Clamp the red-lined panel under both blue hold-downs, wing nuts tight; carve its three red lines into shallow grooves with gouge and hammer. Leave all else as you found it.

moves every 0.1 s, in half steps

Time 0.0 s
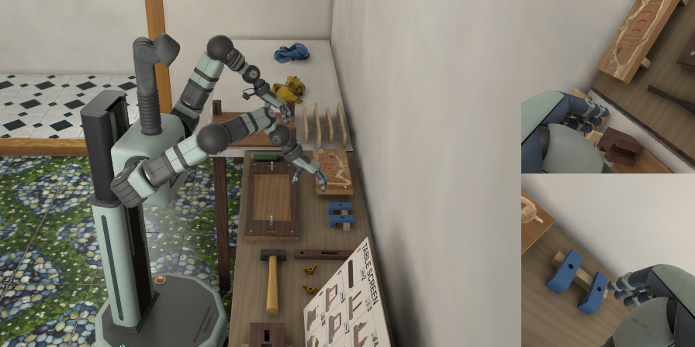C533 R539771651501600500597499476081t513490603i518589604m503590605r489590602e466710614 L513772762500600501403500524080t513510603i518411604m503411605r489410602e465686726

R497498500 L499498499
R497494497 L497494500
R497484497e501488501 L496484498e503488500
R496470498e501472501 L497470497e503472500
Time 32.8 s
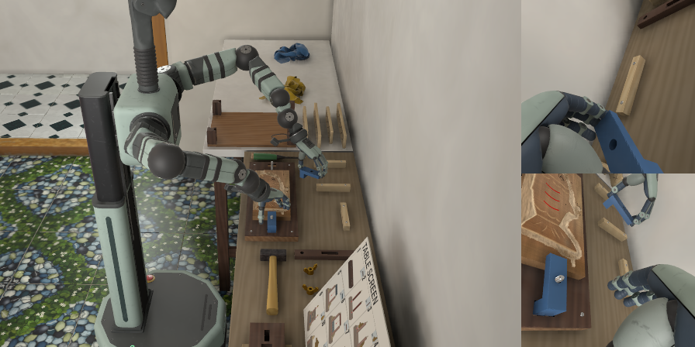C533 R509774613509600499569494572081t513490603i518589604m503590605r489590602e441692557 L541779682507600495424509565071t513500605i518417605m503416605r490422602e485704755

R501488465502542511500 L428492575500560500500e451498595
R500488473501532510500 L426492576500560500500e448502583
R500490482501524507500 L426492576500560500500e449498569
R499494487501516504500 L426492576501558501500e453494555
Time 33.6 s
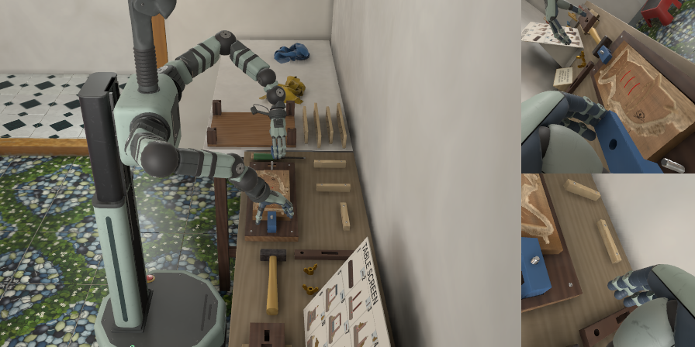C533 R509771606501600501587499549081t513490603i518589604m503590605r489590602e438690556 L512777712501600491494509599071t513500605i518417605m503416605r490422602e465702782

L479532521501516501500
L494534508
L499522501
hold
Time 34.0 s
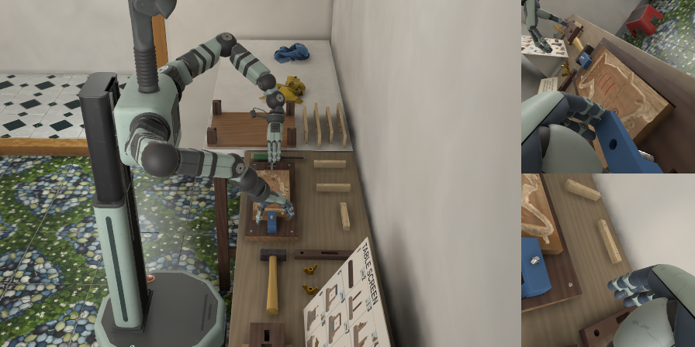C533 R509771606501600501587499549081t513490603i518589604m503590605r489590602e438690556 L510784715500600492502508600071t513500605i518417605m503416605r490422602e465704782

hold
hold
hold
hold
R497500500
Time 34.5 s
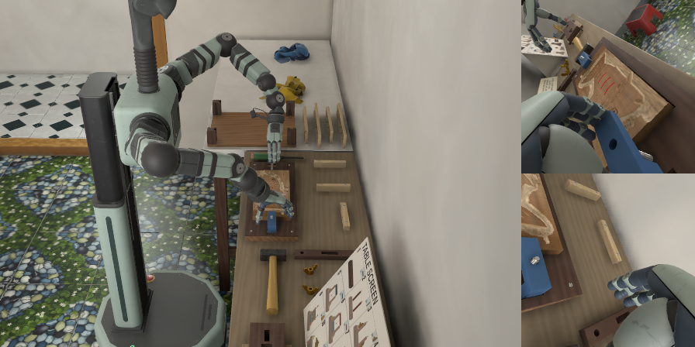C533 R509771606501600501587499549081t513490603i518589604m503590605r489590602e438690556 L509784715500600492501508600071t513500605i518417605m503416605r490422602e465704782

R496500498
hold
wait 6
Lt502470498i499521501
hold
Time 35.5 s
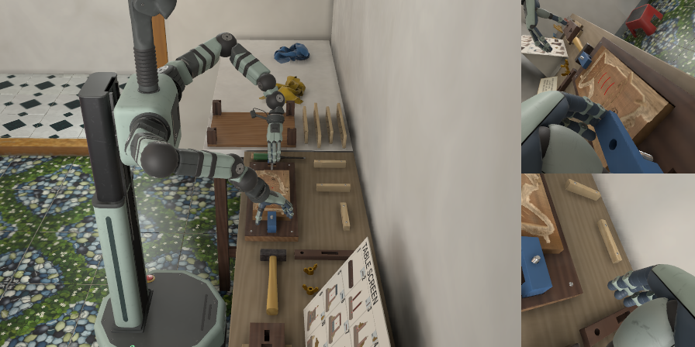C533 R509771606501600501587499549081t513490603i518589604m503590605r489590602e437691556 L509784715500600492501508600071t513501605i517417605m503416605r490422602e465704782

hold
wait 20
Lt500470498
hold
hold
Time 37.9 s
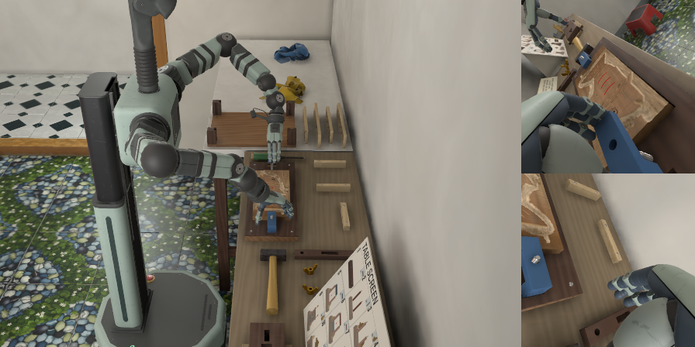C533 R509771606501600501587499549081t513490603i518589604m503590605r489590602e437691556 L509784715500600492501508600071t512501605i517417605m503416605r490422602e465704782

hold
hold
hold
hold
hold
hold
hold
hold
hold
hold
Lt502471498i499522501m501510500
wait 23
Lt503471498
hold
hold
